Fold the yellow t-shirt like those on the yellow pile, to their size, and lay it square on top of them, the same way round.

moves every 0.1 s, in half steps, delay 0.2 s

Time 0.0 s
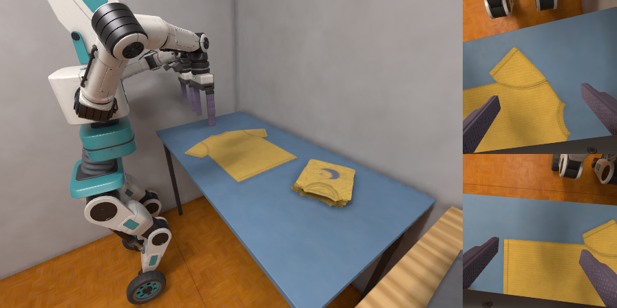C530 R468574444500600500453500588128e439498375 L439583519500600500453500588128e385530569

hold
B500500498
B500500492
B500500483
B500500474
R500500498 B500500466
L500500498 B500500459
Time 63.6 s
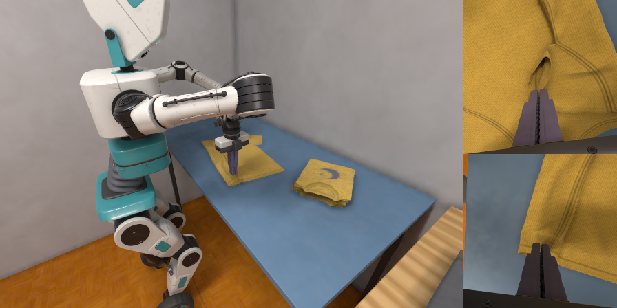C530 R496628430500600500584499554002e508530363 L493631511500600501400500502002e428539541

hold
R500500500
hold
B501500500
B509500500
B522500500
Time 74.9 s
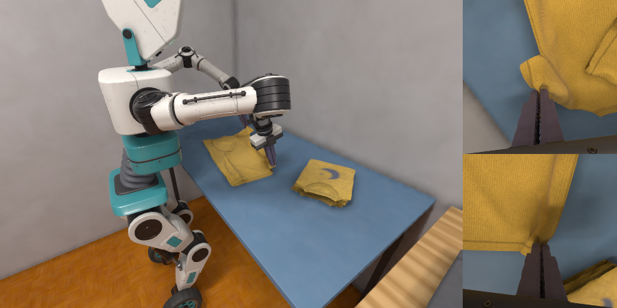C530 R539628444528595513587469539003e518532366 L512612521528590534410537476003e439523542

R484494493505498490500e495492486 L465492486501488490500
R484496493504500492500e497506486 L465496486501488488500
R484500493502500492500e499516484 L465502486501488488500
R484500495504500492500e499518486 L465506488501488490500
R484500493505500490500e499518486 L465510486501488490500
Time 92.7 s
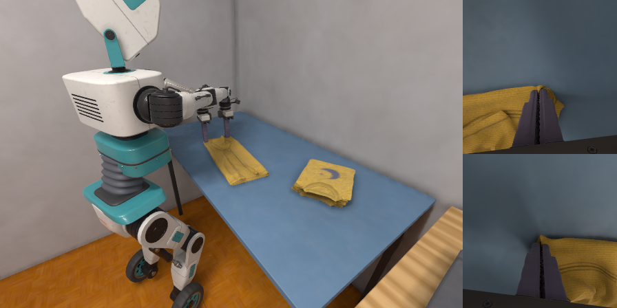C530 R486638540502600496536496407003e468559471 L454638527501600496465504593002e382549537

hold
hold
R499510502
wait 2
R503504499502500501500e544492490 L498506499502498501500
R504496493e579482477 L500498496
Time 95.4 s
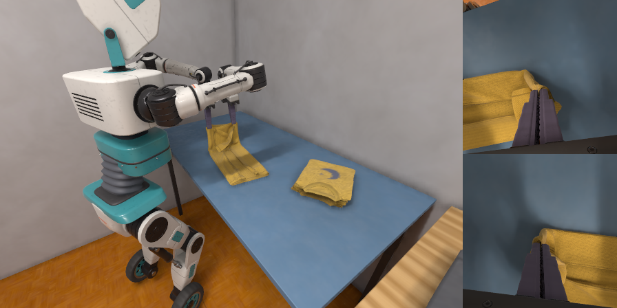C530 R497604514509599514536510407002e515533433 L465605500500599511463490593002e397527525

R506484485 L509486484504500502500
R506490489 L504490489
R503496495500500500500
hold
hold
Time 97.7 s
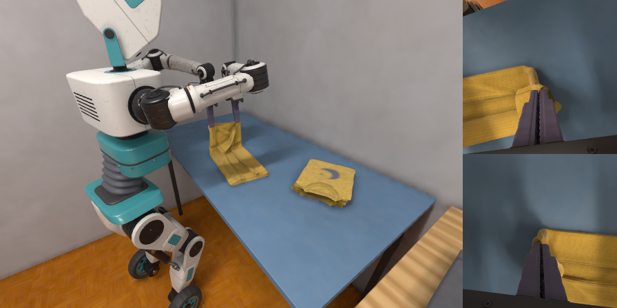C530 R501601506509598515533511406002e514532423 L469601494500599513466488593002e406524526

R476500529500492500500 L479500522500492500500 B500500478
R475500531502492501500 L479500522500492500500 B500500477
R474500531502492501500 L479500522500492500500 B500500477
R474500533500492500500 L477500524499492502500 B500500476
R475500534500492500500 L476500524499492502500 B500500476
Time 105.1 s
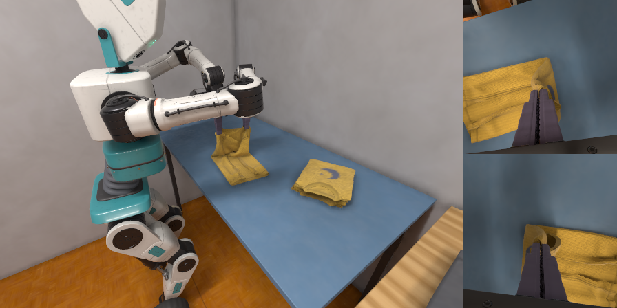C530 R512597477503595531535528411002e504537381 L480597463499596530465472589002e445516508

R489500524500494500500 L491500518500494502500 B500500481
R487500527500494500500 L489500521500494502500 B500500480
R486498531500494500500 L490500523500492500500 B500500479
R485498533502492500500 L488500523500492500500 B500500478
R483500534502492500500 L488500523500492500500 B500500477
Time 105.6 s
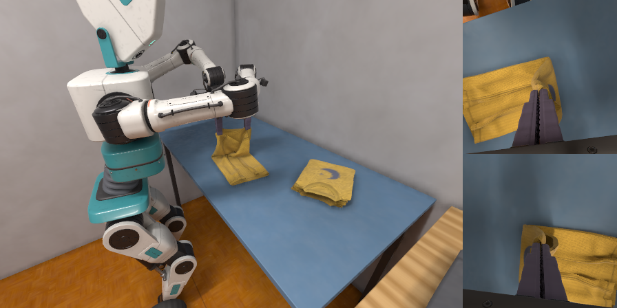C530 R512597475503595530534527410002e500537380 L480597462499596529466472590002e450516509

R484500534500492500500 L487500526500492500500 B500500476
R483500537500492500500 L488500528500490500500e487492520 B500500476
R482500539500492500500 L486500528500490502500 B500500477
R482500538500490500500 L487500529500490502500 B500500477
R483500538502490500500 L487500527500492500500 B500500477
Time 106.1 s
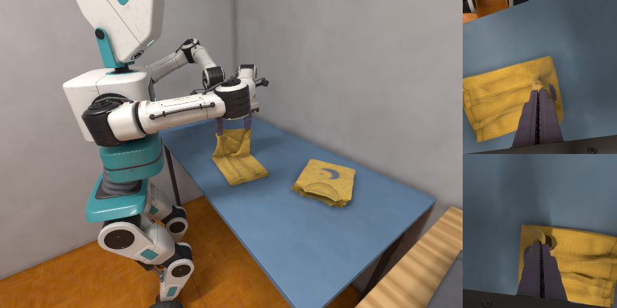C530 R513597474503595530533528410002e495537380 L481597461499596529467472590002e454515510

R484500538502492500500 L487500527502492500500 B500500478
R484500537500492500500 L488498527502492500500 B500500480
R484500535500492500500 L486500526500492500500 B500500481
R484500535500492500500 L486500526500492500500 B500500482
R484500532502492499500 L490500524501492502500 B500500484
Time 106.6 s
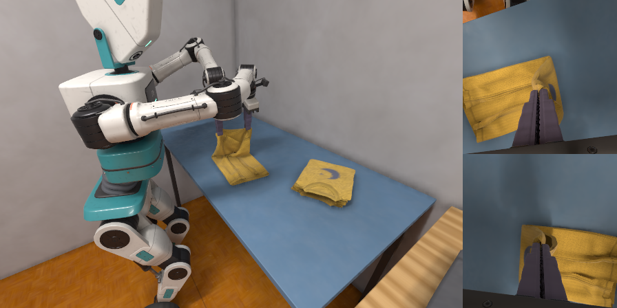C530 R513597474503595530533528410002e490538382 L481597461500596529467472590002e458514511

R486500529502492499500 L490500522501492502500 B500500486
R489500526500494500500 L491500519500492500500 B500500488
R489500525500494500500 L491500518500494500500 B500500490
R492500520 L492500515500496500500 B500500492
R493500517500496500500 L493500511500496500500 B500500494
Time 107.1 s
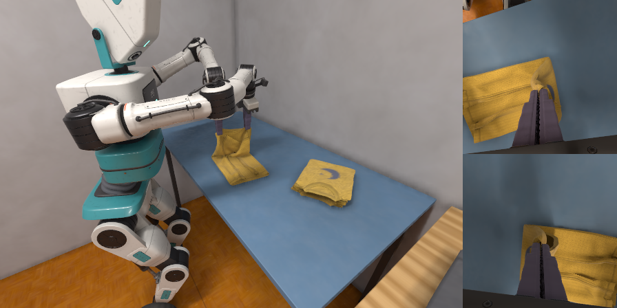C530 R512597476502595531534528410002e486538384 L480597463499596529465472590002e460515513

R494500513 L496500508
R493500511500498500500 L496500508500498500500
R497500510 L496500508500498500500
hold
R499498503500498500500
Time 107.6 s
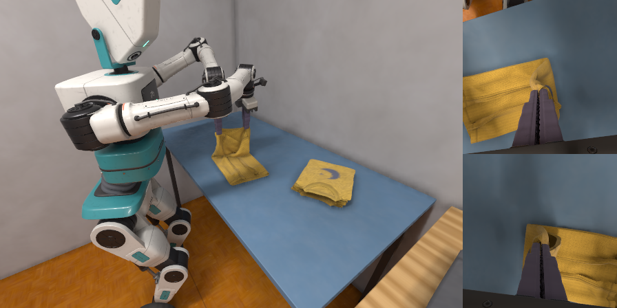C530 R511597478502595531536528411002e484538387 L479597464498596529464473589002e460515515

L500498500
R500500500
hold
hold
hold
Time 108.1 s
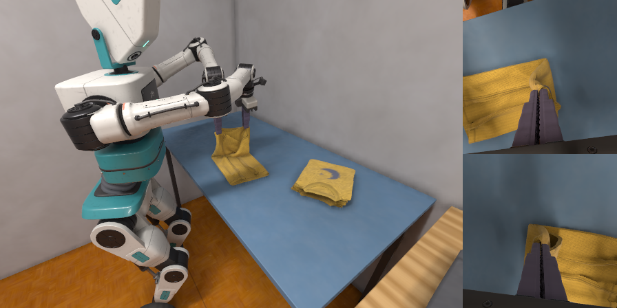C530 R511597478502595530537528411002e484538387 L479597465498596529464473589002e460515515

hold
R499496503 L498496501
R499492503 L498492501
R497486503503500501500 L497486503502500499500
R499480503 L497482503503500501500
R499474503503500501500 L496476499503500501500
R499474503503500501500 L497474497504500501500
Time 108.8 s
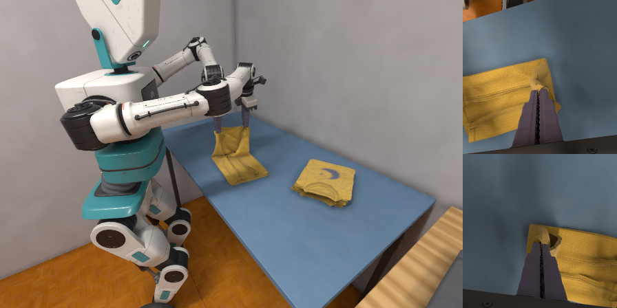C530 R510595479501595531536529411002e484537387 L479595465499596530464472589002e459513516

R504478492504500501500 L500478489504500501500
R510484480504500501500 L505484477505500502500
R512496473505500502500 L507498470
R513510470 L508512468504500501500
R513518470503500501500 L508518470504500501500
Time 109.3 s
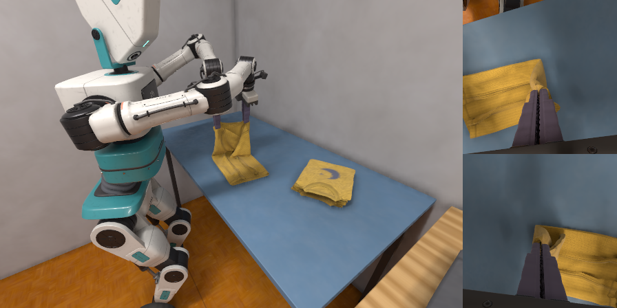C530 R511589476501594534536532412002e485536382 L479589462497594533464468588002e461511510

R515520469503500501500 L508520470504500501500
R514520472505500502500 L508520470503500501500
R512522475 L507522470503500501500
R512522475504500501500 L507524472504500501500
R512524473504500501500 L509524471504500501500
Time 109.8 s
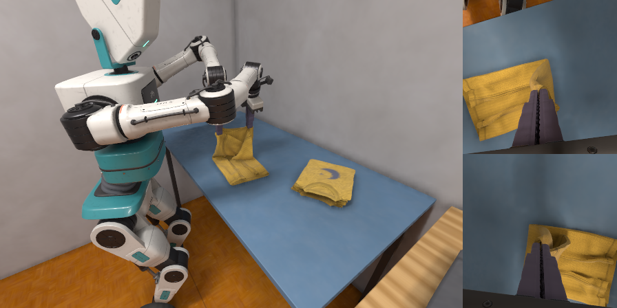C530 R515594469499593538536536414002e488540373 L481594453496593537464465587002e466514499

R512526475505500502500 L510524473504500501500e510510461
R513526476 L510526475
R511526477503498501500 L511526477503500501500
R511526477504498501500 L509528478504500501500
R509528478505500502500 L509528478504500501500
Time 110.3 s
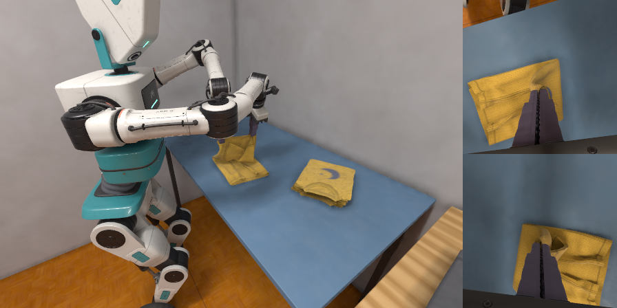C530 R518602461497591541536539415002e488545365 L484602446495591541465460585002e469518488

R510528480505500502500 L507528478504500501500
R509530482504500501500 L509530482
R509532482504500501500 L509532482503500501500
R507532483 L507532483504500501500
R509532484503500501500 L507532483504500501500
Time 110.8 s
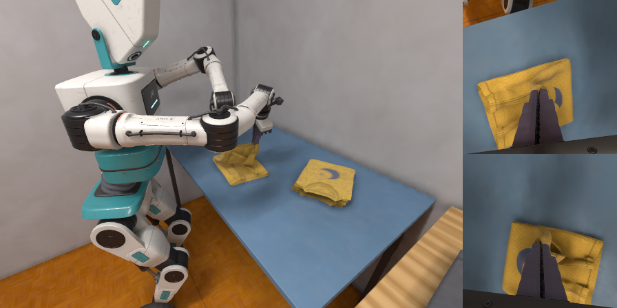C530 R520609456496589544535543417002e488552359 L486609441495590544465457583002e471525479

R508534487505500502500 L505532485504500501500
R508534487 L506534487
R506532487504502501500 L506534487503500501500
R504532488504500501500 L504532488504500501500
R505530490 L502530489
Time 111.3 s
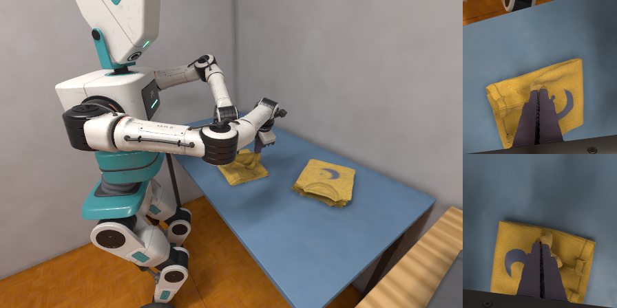C530 R523619451495588548534547419002e487557355 L488619436494588548465453581002e472532471

R506526492503500501500 L504528492503500501500
R504524494503500501500 L504524494503500501500
R504522494503500501500 L502520495
R502514495 L501514496502500499500
R499510498502500499500 L501510497
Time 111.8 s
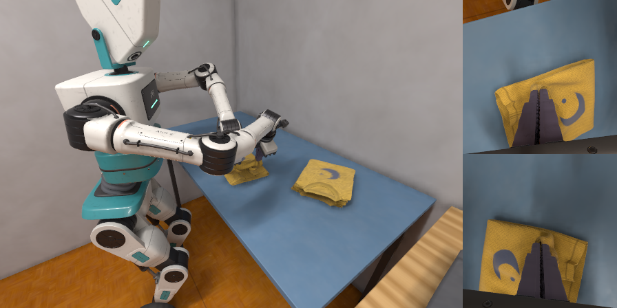C530 R524625449493586550534549420002e486562354 L489625434493586550466451580002e472538465

hold
R500502500 L499502498
hold
hold
hold
hold
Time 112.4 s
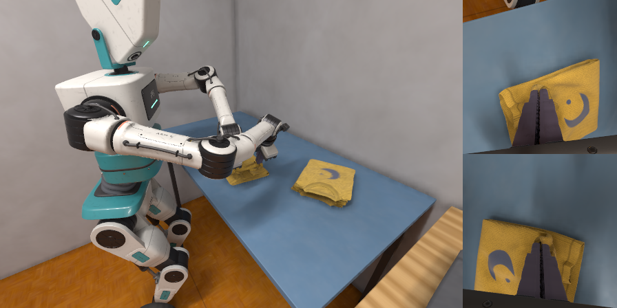C530 R524627449493586551534550420002e486563353 L489627434493586551465450580002e472539464

Le503512508
Le505524513
R502502499 L500502500e504526511
R503504497 L501504496
R504504494 L502504493
R504506492 L501506491
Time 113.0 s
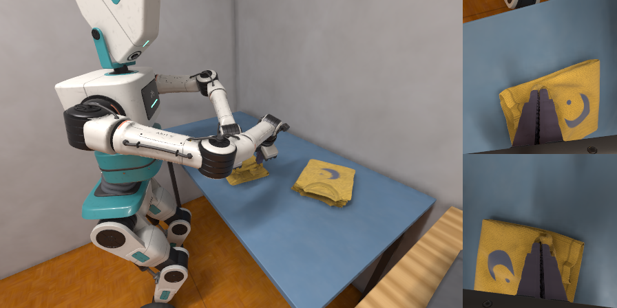C530 R524628449493586551535550420002e486563353 L490628433493586551465450580002e472543466

R506508492 L501508491
R506508494 L501508491e499514492
R504508494 L502508493e501518496
R504508494e500506500 L500506494e499520498
Re499500498 L500504494e497514499
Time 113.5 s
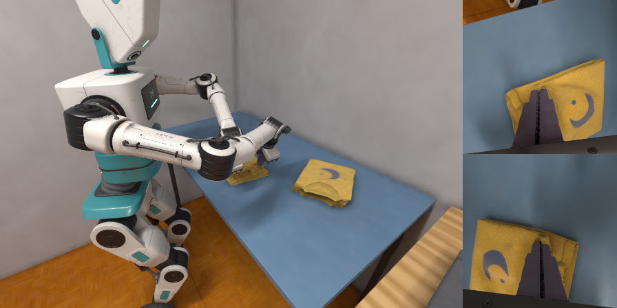C530 R525630447493586551534550420002e485564352 L490630431493586551465450579002e472546464

L499502498
hold
hold
hold
R502500499500502500524 L500500500500500500523
L502498499
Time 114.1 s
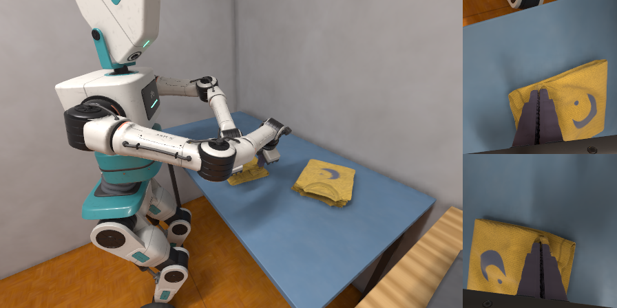C530 R525630446493586551534550420002e485564352 L490630430494586551465450580002e472548464

R502500499 L501498497
R501500497 Le500512500
R501500497
L502500499
R501498497497500499500 L503498497498500501500
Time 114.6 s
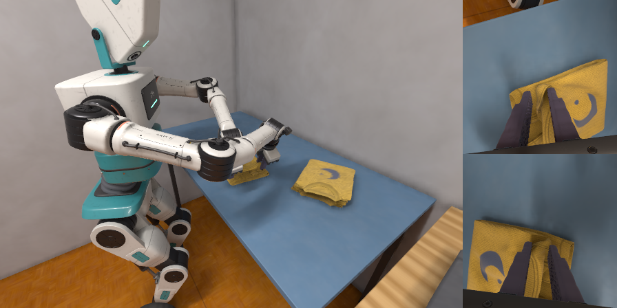C530 R526630446494586551534550420026e485564352 L490630430493586551466450580025e472549464

R502498493495498498500 L504498492496500499500
R504496488491498499500 L506496487490500497500
R507496483489500498500 L507496485488500496500
R507492485486500496500 L507494485486500496500
R505492485483500495500 L507490485484500497500
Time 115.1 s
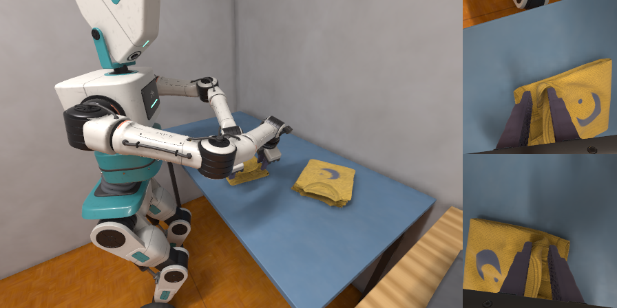C530 R527629443495589544535543417026e486562352 L492629427495589544465457583025e472548465

R506488487483500495500 L508488487483498495500
R504488486484498497500 L507488489483498495500
R504486488486498496500 L505486490484500497500
R502486493486500496500 L504484492484500497500
R501482496483500495500 L503484497486500496500
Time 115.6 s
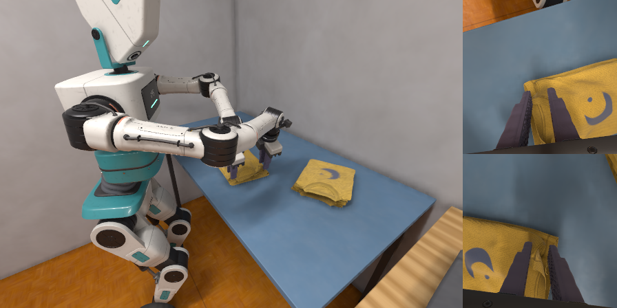C530 R528626440498595532537531412026e487556356 L493626424498595532463470588025e474545473

R499482496483500495500 L504482499486498496500
R497480499484500497500 L503480501484498497500
R496478501484498497500 L501478504484500497500
R496478506486498496500 L501478508486500496500
R494480506486500496500 L501478508486500496500
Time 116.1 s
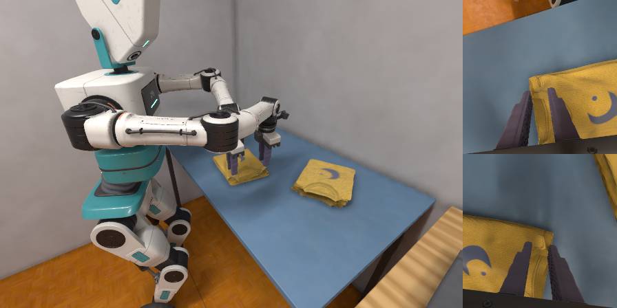C530 R528620439502599517539515409026e488549363 L494620424502599516462486591025e474542484

R493482505489500498500 L499484509489500498500
R495486504493500498500 L498488507493500498500
L499494504
hold
hold
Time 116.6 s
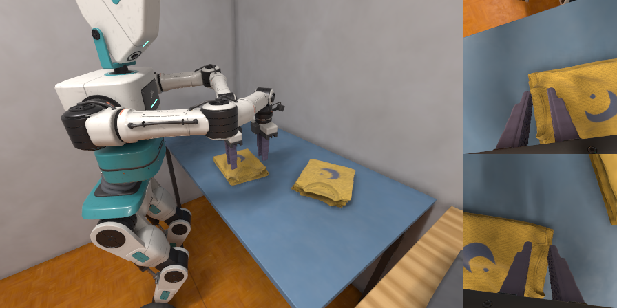C530 R526617440503599510539508408026e488545368 L494617426504599509461493592025e474540492

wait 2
B500500496
B500500488
R500500500 B500500480
L501500497 B500500472
B500500464
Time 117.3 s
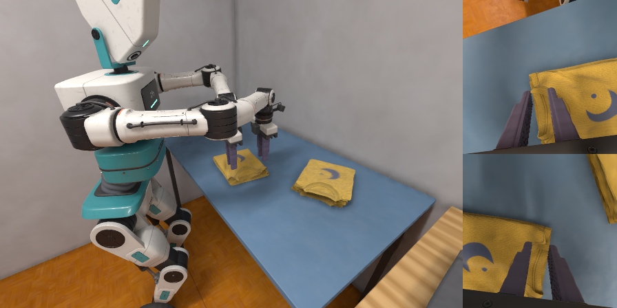C530 R527617437504599510536508407026e487546364 L494617424504599509463493593025e476540489

R499500498 B500500456
B500500449
R501500497 L499500498 B500500443
B500500438
B500500433
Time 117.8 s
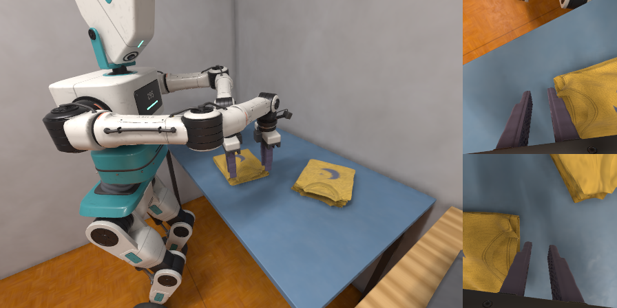C530 R527617415505599509521508403026e475546349 L493617407505599509479493597025e486540473

B500500428
B500500424
R499500498 B500500421
B500500419
B500500418
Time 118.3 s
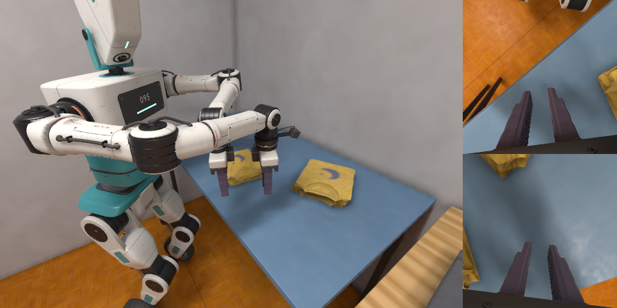C530 R521617379507599508494508400026e452546328 L485617380508599507505493600025e497540445

B500500417
B500500418
B500500420
B500500422
B500500424
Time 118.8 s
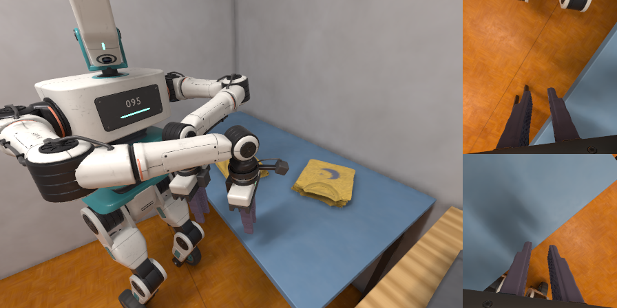C530 R501617341509599505464508407026e420546314 L468617353509599504536492593025e499540412

B500500428
B500500433
B500500439
B500500445
R502500500 B500500451
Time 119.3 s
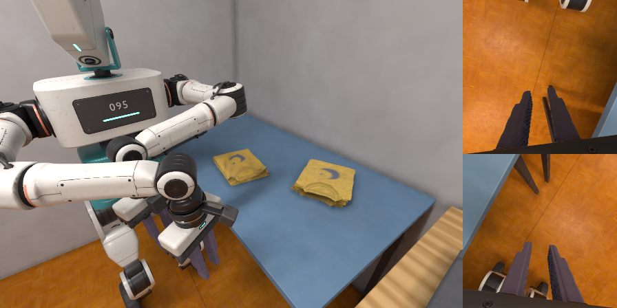C530 R475617314510599502440508420026e390546310 L446617335510599502560492580025e492540384

B500500458
R502500502 B500500466
B500500473
L502500500 B500500481
B500500490
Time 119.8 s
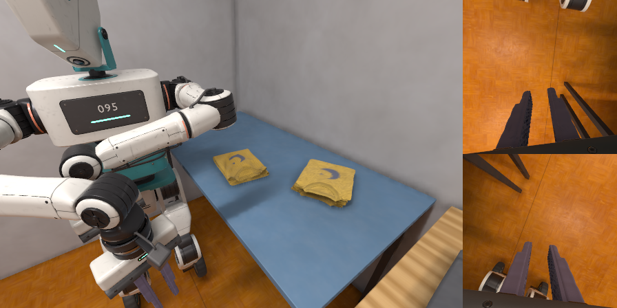C530 R457617302511599501428508431026e374546312 L431617327510599500572492569025e485540369

R502500500 L502500502 B502500497
B510500500
B522500501
B534500500
L502502496 B544500500
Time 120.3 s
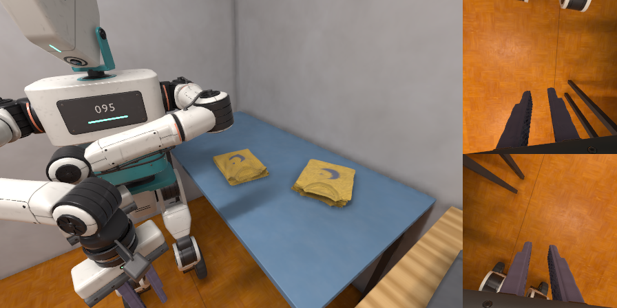C530 R455616298511599500426508433026e375546308 L430616324510599499574493567025e487540364

B552500500
B558500500
B563500500
B565500500
B564500500
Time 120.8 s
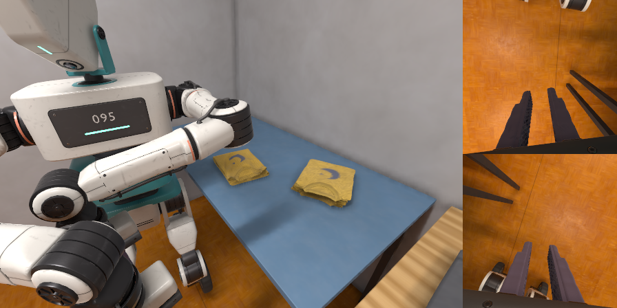C530 R467617274510599500426508433026e387546282 L442617300510599499574493567025e500540338

B561500500
B556500501
B549500501
B540500500
R500498502498500500500 B530500500
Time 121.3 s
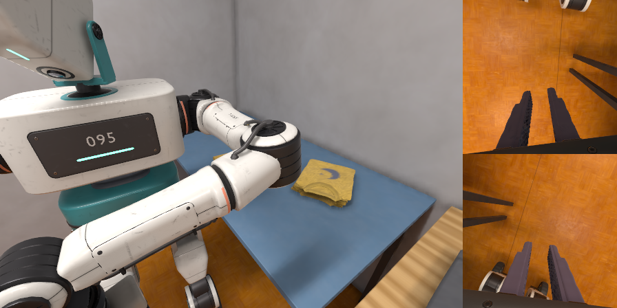C530 R482617244510599500426508433026e402546254 L457617270510599500574493567025e514540309

B518500500
hold
B500500504
R498498502 B499500510
B500500516
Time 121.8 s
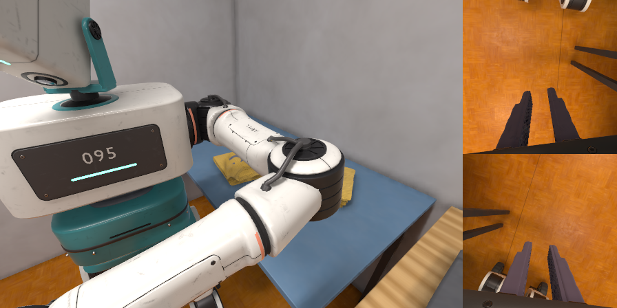C530 R487617234510599500426507433026e406545246 L462617260510599500574493567025e518540302

B501500523
R502500502 B501500529
B500500536
L502500500 B500500541
B500500547
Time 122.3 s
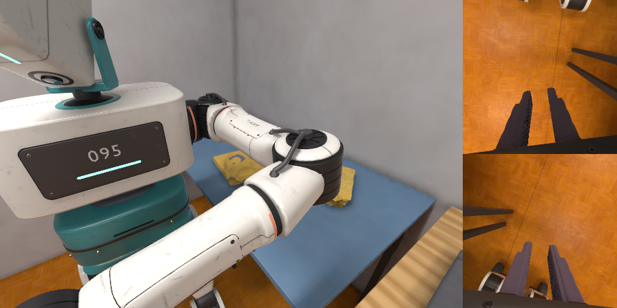C530 R497617240510599500432507427026e417545245 L470617264510599500568493573025e523540311

B500500552
L500500500500498500500 B500500558
B500500562
B500500566
R502500501 B500500570
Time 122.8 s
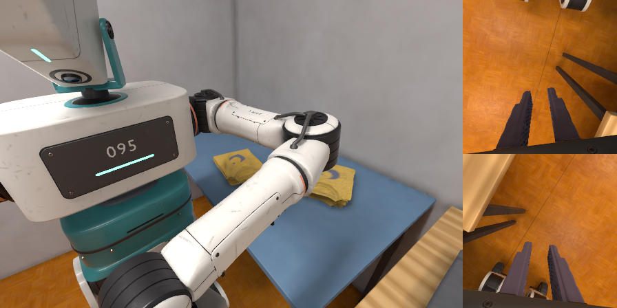C530 R518617257510599502448507415026e439545246 L487617274510599502551493585025e530540332

R502500501500498500500 L501500503 B500500574
B500500577
B500500579
B500500581
B500500583
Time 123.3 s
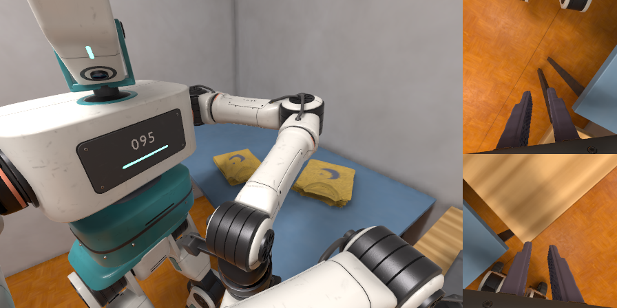C530 R542617286509599505474507404026e470546255 L507617295509599505526493596025e532540363

B500500585
B500500585
B500500584
B500500584
B500500583
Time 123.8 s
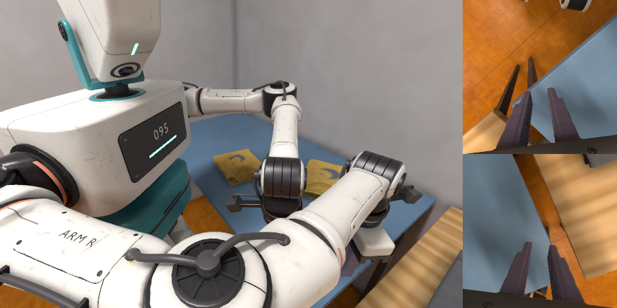C530 R557617327506600508506507400026e499546274 L522617324507599507494493600025e524540397

B500500582
B500500580
B500500577
B500500574
B500500570
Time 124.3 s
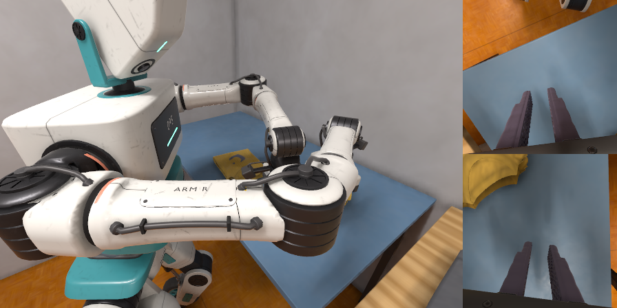C530 R559617373504600509539507408026e520545301 L527617359504599509461493592025e507540425

B500500567
B500500563
B500500558
L500500498 B500500552
R500500498 B500500547
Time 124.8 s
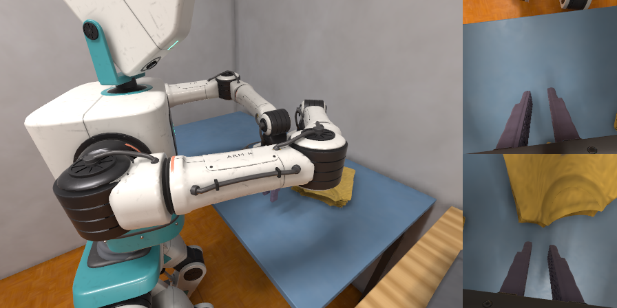C530 R552617403501600510558507419026e531545327 L523617382502599510442493581025e487540444

B500500542
B500500536
B500500530
B500500524
B500500517
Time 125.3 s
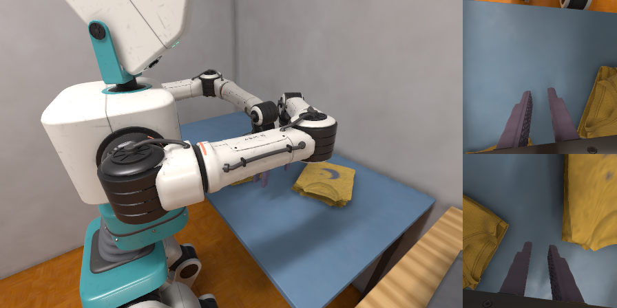C530 R542617423500599510571507430026e534545343 L518617397500599510429493570025e473540452

R502500498500502500500 L502500498 B500500510
B501500504
L500500498500502500500 B510500501
R500500500 B524500500
B535500500
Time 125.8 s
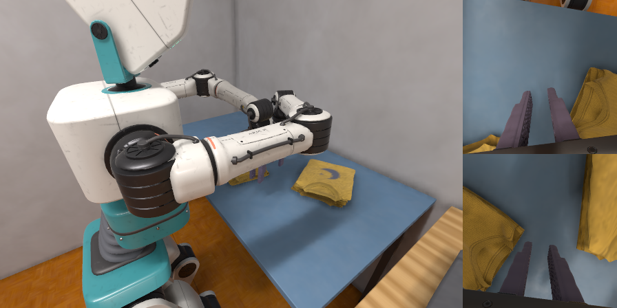C530 R540617428500600510573507432026e536545347 L516617402500599510426493567025e471540454

B535500500
B523500500
hold
hold
hold
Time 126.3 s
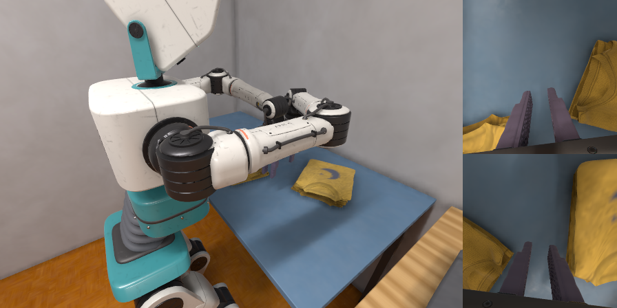C530 R553617436499600510573507432026e547545354 L529617410499600510427493568025e483541461

hold
hold
hold
R500500502500500500540 L496500500500496500540
R500500504500502500500 L492500499500492500540
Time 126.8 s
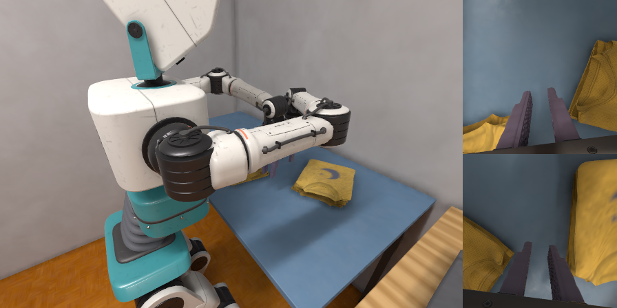C530 R552617436500599510573507432026e547545354 L528617409500599510427493568025e482540461

R497500508 L486500499498486500540
R495500510498502500500 L482500498498480500540
R495502512498504502500 L478502498498476502529
R495502512 L476502498498472502500
R495502514500504500500 L472502497498468500500
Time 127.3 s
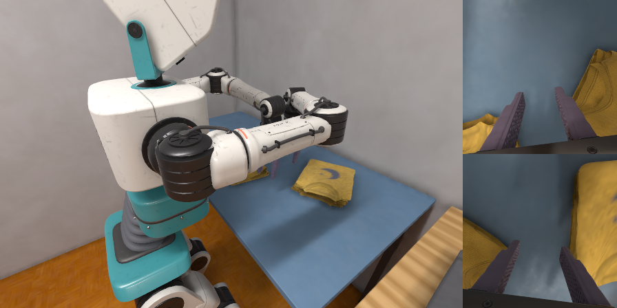C530 R551617437500600509572507431066e545546357 L525617409499600509419494558067e481541463

R493500515498506500500 L472502497498466500500
R491502515498506502500 L472502499498464500500
R493502515498506502500 L472502499498462500500
R491502515498506502500 L472502499498462500500
R491502515498506500500 L472502501498464502500
